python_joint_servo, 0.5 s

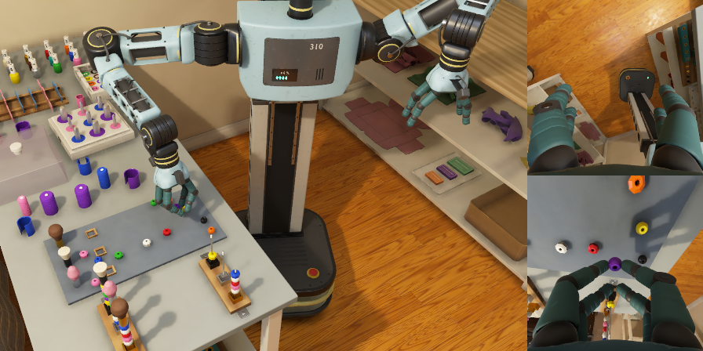R joints 98 95 -115 129 79 -63 -91, 378 -331 87, 21 15 -96, -59 81 0, 14, tips 18 -15 131, 19 15 131, -19 9 129, -19 -10 129. L joints -9 130 31 111 -47 90 -54, 385 276 361, 0 0 -100, 0 -100 0, 112, tips 19 66 131, 19 -66 131, -19 -66 131, -19 66 131. Torso joints 694. Base. Camera 1333 -246 1076, -73 10 -68, 10 99 4
right.servo_j([1.714, 1.665, -2.001, 2.251, 1.380, -1.092, -1.589])
right.gripper.move(0.014)
right.move_thumb(0.018, -0.015, 0.131)
right.move_index(0.019, 0.015, 0.131)
right.move_middle(-0.019, 0.009, 0.129)
right.move_ring(-0.019, -0.010, 0.129)
left.servo_j([-0.165, 2.269, 0.536, 1.938, -0.823, 1.572, -0.949])
left.gripper.move(0.112)
left.move_thumb(0.019, 0.066, 0.131)
left.move_index(0.019, -0.066, 0.131)
left.move_middle(-0.019, -0.066, 0.131)
left.move_ring(-0.019, 0.066, 0.131)
torso.move(0.694)
base.move(0.000, 0.000, 0.000)

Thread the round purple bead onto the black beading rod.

right.servo_j([1.828, 1.202, -1.961, 1.962, 1.565, -1.131, -1.448])
right.gripper.move(0.000)
right.move_thumb(0.018, -0.011, 0.130)
right.move_index(0.019, 0.009, 0.129)
left.servo_j([-0.161, 2.267, 0.535, 1.941, -0.823, 1.573, -0.948])
